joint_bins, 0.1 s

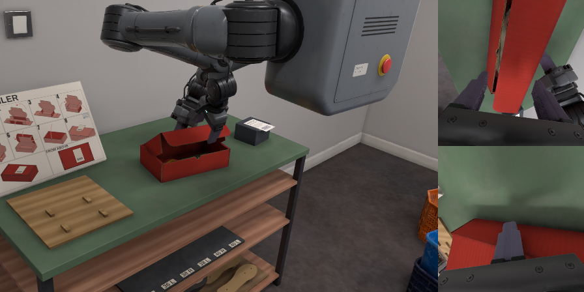R joints 72 5 -118 39 -37 30 -38, 603 -20 52, -1 47 -88, -6 -88 -47, 0. L joints 83 18 -111 116 -61 -46 85, 417 -2 172, 48 -20 -85, 86 -6 50, 75. Torso joints 460. Base. Camera -528 834 707, 66 -63 -42, -66 -75 9

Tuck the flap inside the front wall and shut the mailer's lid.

128 130 131 132 128 123 131 5 130 133 132 123 131 143 117 193 128 128 128 128
